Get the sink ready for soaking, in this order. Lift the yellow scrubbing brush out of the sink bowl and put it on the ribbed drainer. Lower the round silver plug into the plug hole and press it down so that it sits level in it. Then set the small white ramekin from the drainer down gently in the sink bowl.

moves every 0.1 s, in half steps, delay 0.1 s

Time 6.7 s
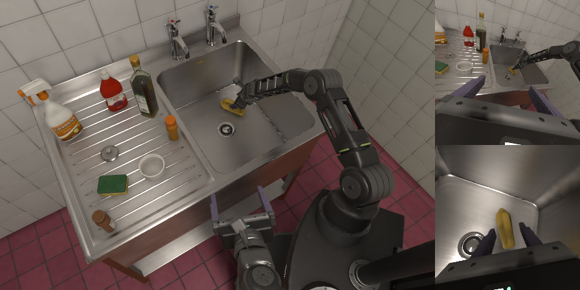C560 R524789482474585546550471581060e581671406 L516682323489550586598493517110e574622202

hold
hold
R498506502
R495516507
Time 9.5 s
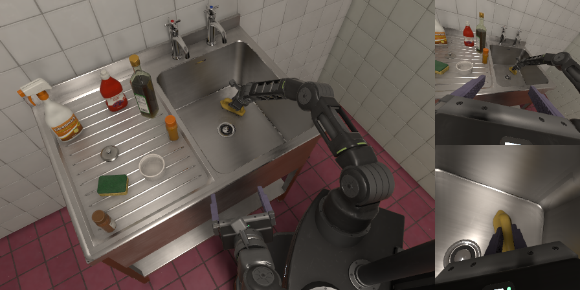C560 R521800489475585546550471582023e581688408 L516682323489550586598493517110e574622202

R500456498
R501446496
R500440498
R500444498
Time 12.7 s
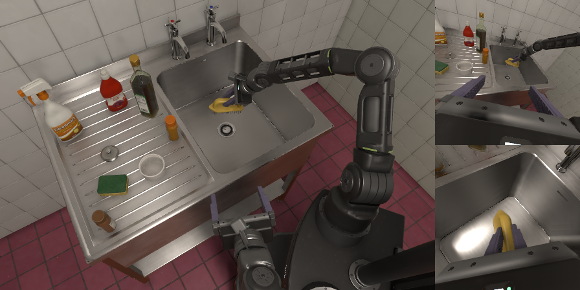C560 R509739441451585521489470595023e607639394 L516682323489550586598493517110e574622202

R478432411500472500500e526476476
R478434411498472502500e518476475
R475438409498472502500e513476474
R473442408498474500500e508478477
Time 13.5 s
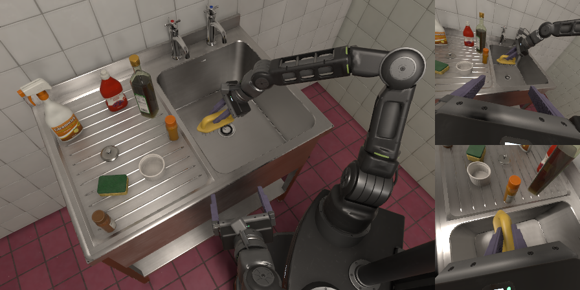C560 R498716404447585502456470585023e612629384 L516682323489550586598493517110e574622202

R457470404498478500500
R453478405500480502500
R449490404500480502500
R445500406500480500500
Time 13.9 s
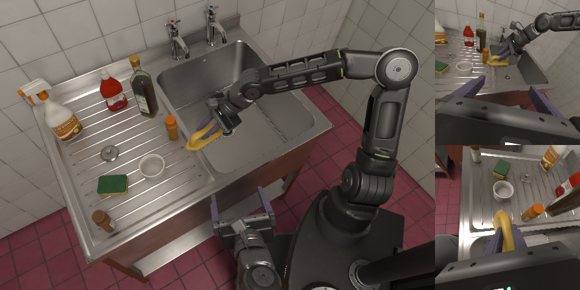C560 R488711383447585493443470576023e606629383 L516682323489550586598493517110e574622202

R442514413500482500500
R443526419500484502500e431536525
R445540430500484502500
R452548445500486502500
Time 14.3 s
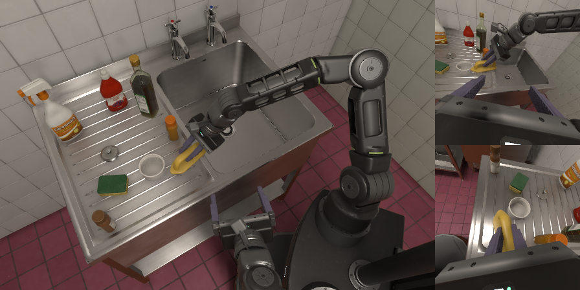C560 R475716365449585486433471568023e593634388 L516682323489550586598493517110e574622202

R468548464500490502500
R485542481500494502500
R497532495
R502524498
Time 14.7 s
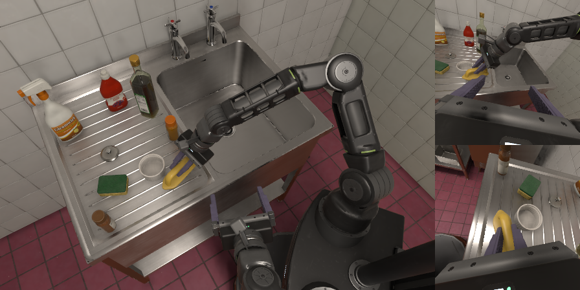C560 R469726358449584482428470563023e581641391 L516682323489550586598493517110e575622202

R502518500
R502514500
R502508500
hold
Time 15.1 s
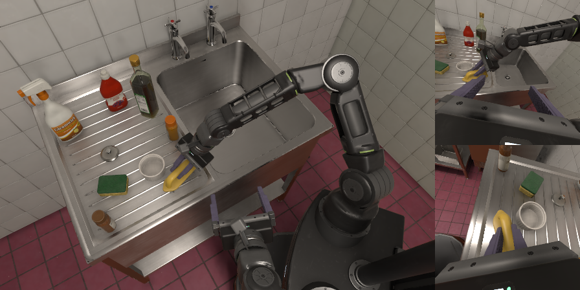C560 R469730358449584483429470563023e580643391 L516682323489550586598493517110e574622202

hold
R502500500498500500522
hold
hold
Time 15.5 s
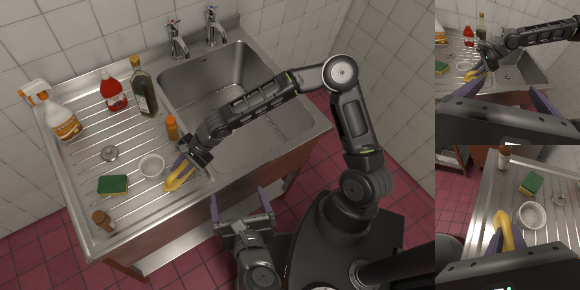C560 R469730358450585483428470563023e580643391 L516682323489550586598493517110e574622202

hold
hold
hold
hold
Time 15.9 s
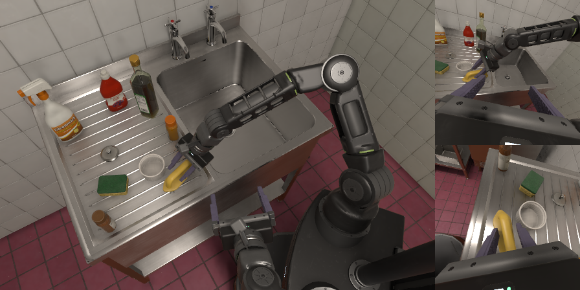C560 R469730358449584482428471563045e580643391 L516682323489550586598493517110e574622202

hold
R508486499
R512470498
R516454499500504500500
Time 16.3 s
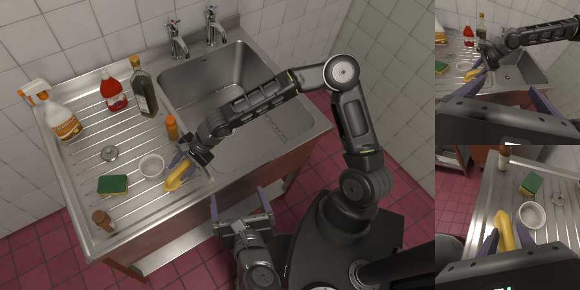C560 R470729359449584482429471564045e580643391 L515682323489550586598493517110e574622202

R516442503498508502497
R500428510493516505500
R481418517491524507500e518480487
R459414526489530506500e500488488
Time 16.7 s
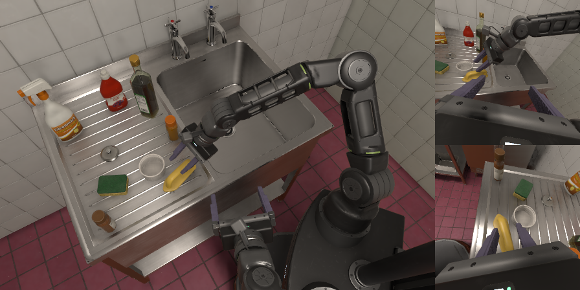C560 R470715360446583484436471571045e587636388 L516682323489550586598493517110e574622202

R442420531487532508500
R425438536487532508500
R412458538488532508500
R405484537488534508500
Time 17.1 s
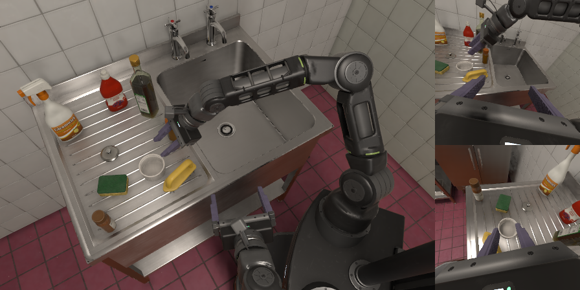C560 R456700367439579490456476587042e583636386 L516682323489550586598493517110e574622202

R403506534488534510500
R405524533488534510500
R410538529488534510500
R414550526488534510500e426550480
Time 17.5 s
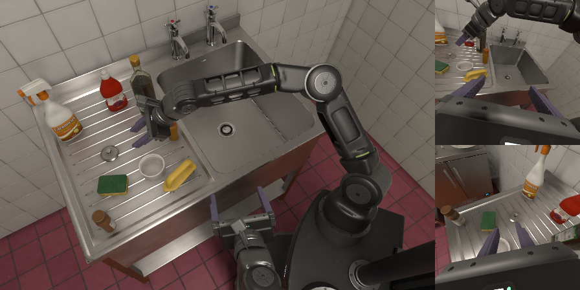C560 R433704376433574500484485598042e563645382 L516682323489550586598493517110e575622202

R419558523488532510500
R423566522488532510500
R428568518488534508500
R439562514490530509500
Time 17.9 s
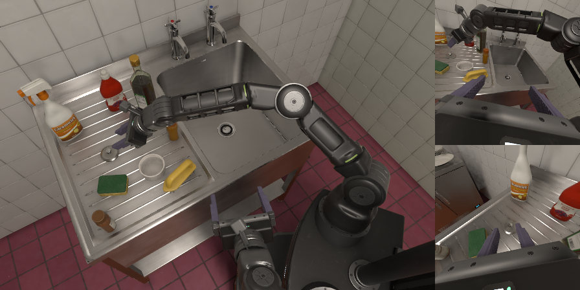C560 R417716381430571509506493600042e551654378 L516682323489550586598493517110e575622202

R452554510493524507500
R468540509495518505500
R483526505497512504500
R493512503
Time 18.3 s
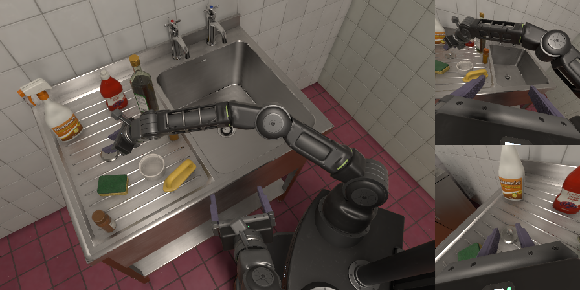C560 R408726383430569517523499597042e540666369 L515682323489550586598493517110e575622202

hold
hold
hold
hold
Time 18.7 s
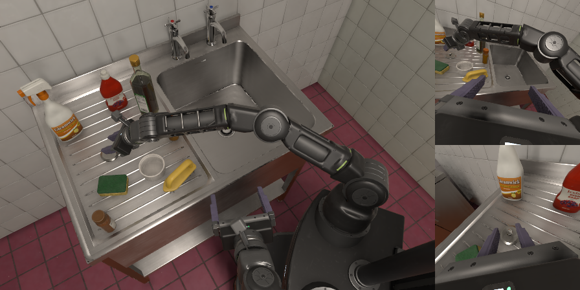C560 R407727383429569518524499597042e539667368 L516682323489550586598493517110e575622202

hold
R502500502
hold
hold
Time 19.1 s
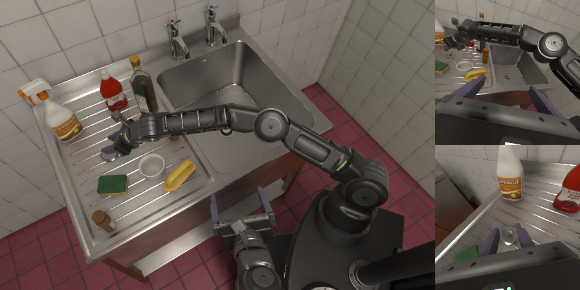C560 R407727383429569518524499597042e539668368 L516682323489550586598493517110e575622202

hold
R500508500
R496518501
R492528501
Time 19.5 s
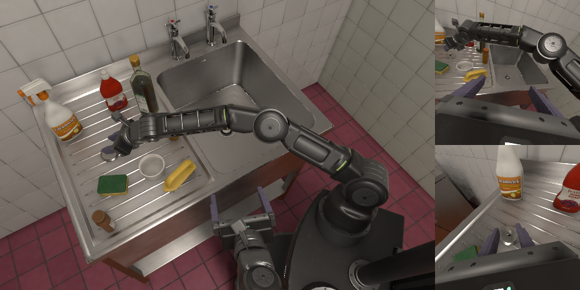C560 R407729384429569518524499597042e539668368 L516682323489550586598493517110e575622202

R489532502
R489534502
R489530502
R489524502
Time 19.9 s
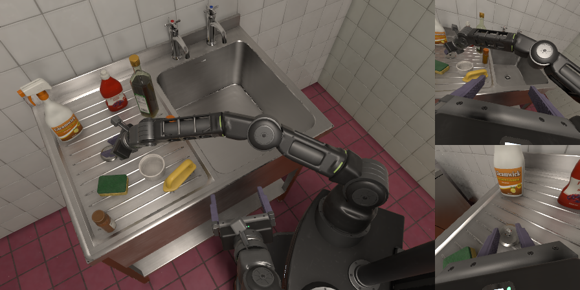C560 R404736384429569518524499597042e536675366 L516682323489550586598493517110e575622202

R493518503
R498508502500500502500
hold
hold
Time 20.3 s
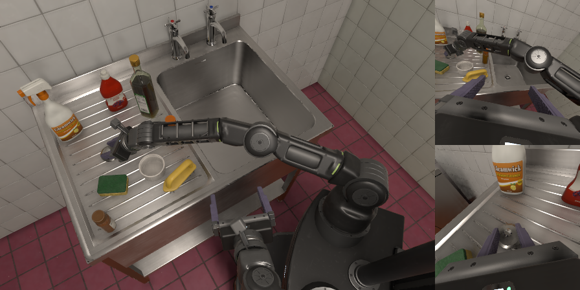C560 R402740384429568517524500597042e534681363 L516682323489550586598493517110e575622202

R502498500500500500460
R502498498500500500460
R502498498500500500460
hold
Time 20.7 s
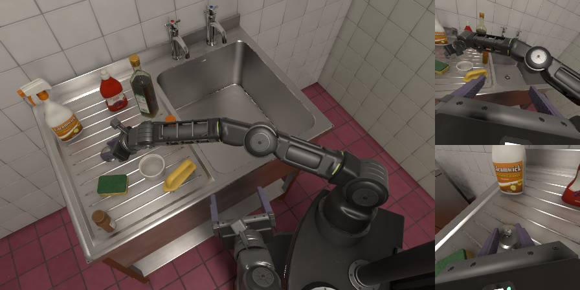C560 R402740384429568517524500597042e534681363 L516682323489550586598493517110e575622202

hold
hold
R504498501500500500468
hold
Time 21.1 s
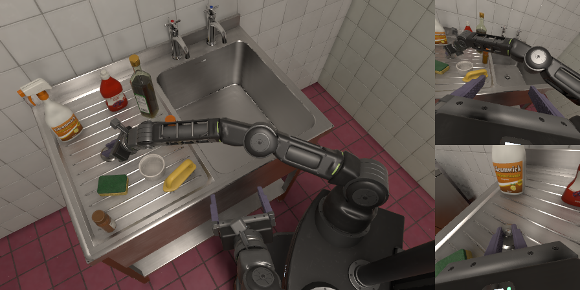C560 R402740384429568517524500597020e534681363 L516682323489550586598493517110e575622202

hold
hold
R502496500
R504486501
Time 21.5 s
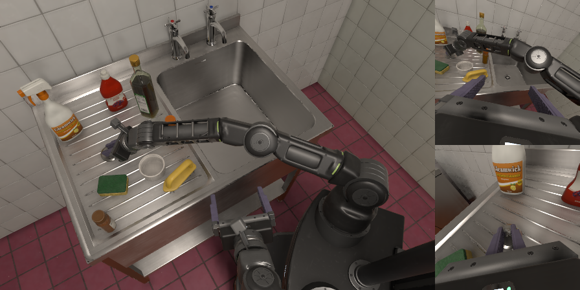C560 R402740384429568517524500597019e534681363 L516682323489550586598493517110e575622202

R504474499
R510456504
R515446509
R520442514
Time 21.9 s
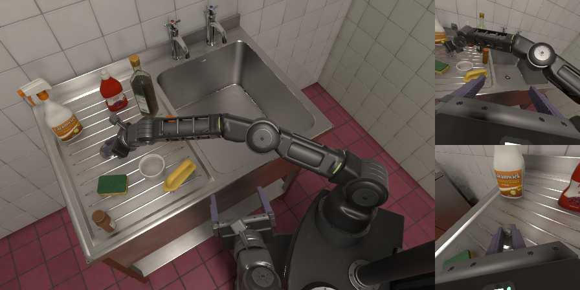C560 R403733385429568518524500597020e535677364 L516682323489550586598493517110e575622202

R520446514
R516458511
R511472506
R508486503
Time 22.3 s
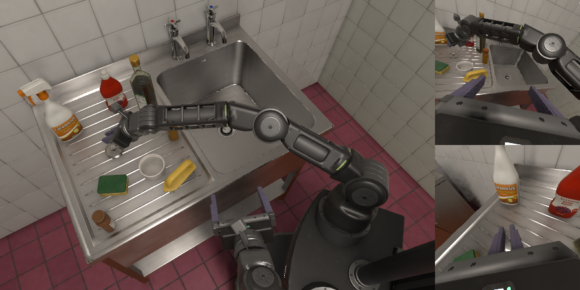C560 R407723388429568517524500597009e539669368 L516682323489550586598493517110e575622202

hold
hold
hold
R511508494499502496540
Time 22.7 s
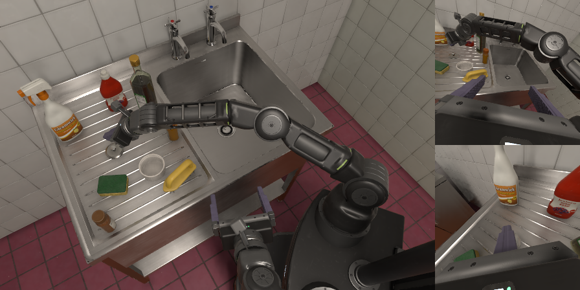C560 R407722388429568517524500597000e539668369 L516682323489550586598493517110e575622202

R520518491497502491540
R522520490497502491540
R520520491499502494538
R511512494
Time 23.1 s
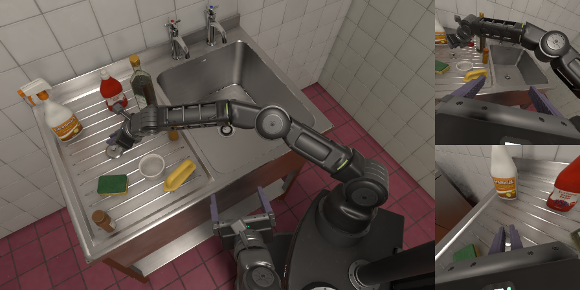C560 R410726386433572517525500597017e540667369 L516682323489550586598493517110e575622202

R505502497
hold
R502498500
R498508502
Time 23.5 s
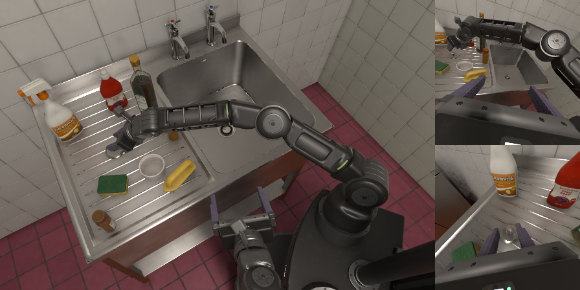C560 R411727386434573518525500597042e540666369 L516682323489550586598493517110e575622202

R496518501
R492528501
R487534504500500500500
R488536502
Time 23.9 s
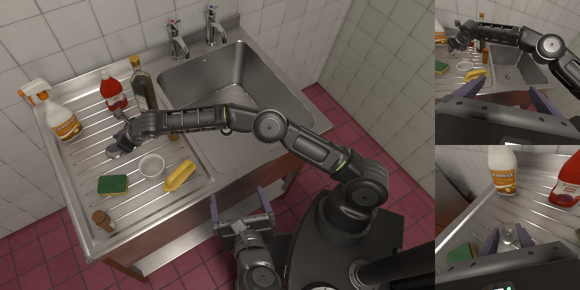C560 R409732386434573517525500597042e539669368 L516682323489550586598493517110e575622202

R489532502
R491524503
R494518501
R498508500
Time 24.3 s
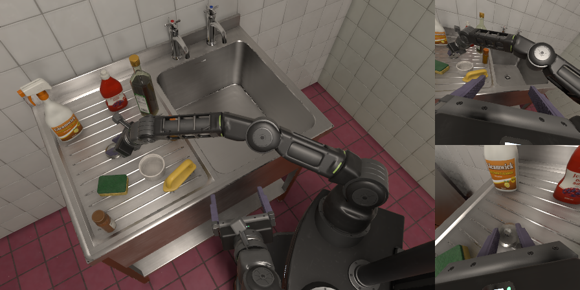C560 R407739387434573517525500597042e535677365 L516682323489550586598493517110e575622202

hold
hold
R502498500500500500460
R502498500500500500460
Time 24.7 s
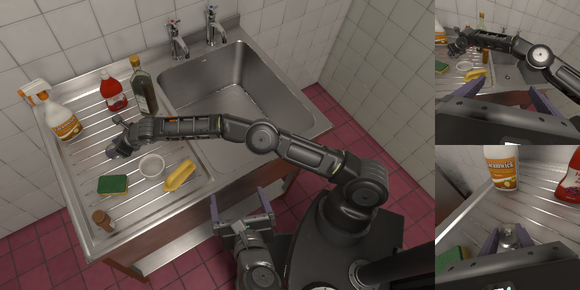C560 R406740387434573517525500597042e535679365 L516682323489550586598493517110e575622202

R502498498500500500460
hold
R504498501500500500464
hold
